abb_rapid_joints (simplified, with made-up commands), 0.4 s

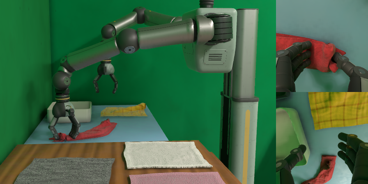R joints 116 47 -128 107 -67 12 -29, 513 -292 150, 0 1 -100, -100 7 0, 71, tips 0 -45 145, 23 43 147, 0 43 147, -23 44 146. L joints 86 -3 -133 30 -62 35 -22, 685 130 20, -3 -1 -100, 90 43 -4, 47, tips 0 33 145, 23 -31 146, 0 -32 146, -23 -32 146. Torso joints 719. Base. Camera 502 1581 425, -9 -98 -15, -100 9 0
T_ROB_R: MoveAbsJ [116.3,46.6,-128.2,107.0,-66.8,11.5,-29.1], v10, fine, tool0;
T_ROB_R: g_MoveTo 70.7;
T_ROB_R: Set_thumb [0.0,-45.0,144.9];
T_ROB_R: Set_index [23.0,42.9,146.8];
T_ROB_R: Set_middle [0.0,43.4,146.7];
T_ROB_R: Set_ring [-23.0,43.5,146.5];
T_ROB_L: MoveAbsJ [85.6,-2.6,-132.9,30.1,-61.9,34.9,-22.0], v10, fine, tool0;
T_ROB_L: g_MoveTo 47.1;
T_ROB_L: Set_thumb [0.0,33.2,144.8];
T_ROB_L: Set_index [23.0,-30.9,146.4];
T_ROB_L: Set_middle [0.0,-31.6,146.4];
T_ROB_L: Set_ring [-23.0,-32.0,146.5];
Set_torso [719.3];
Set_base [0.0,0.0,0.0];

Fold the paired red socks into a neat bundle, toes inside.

T_ROB_R: g_MoveTo 70.8;
T_ROB_R: Set_thumb [0.0,-45.1,145.3];
T_ROB_R: Set_index [23.0,43.3,146.8];
T_ROB_R: Set_middle [0.0,44.0,146.6];
T_ROB_L: MoveAbsJ [85.5,-2.7,-133.1,29.9,-61.8,34.9,-22.0], v10, fine, tool0;
T_ROB_L: g_MoveTo 33.6;
T_ROB_L: Set_thumb [0.0,26.1,144.8];
T_ROB_L: Set_index [23.0,-23.2,146.4];
T_ROB_L: Set_middle [0.0,-24.3,146.4];
T_ROB_L: Set_ring [-23.0,-24.7,146.5];
Set_base [-0.1,0.0,0.0];
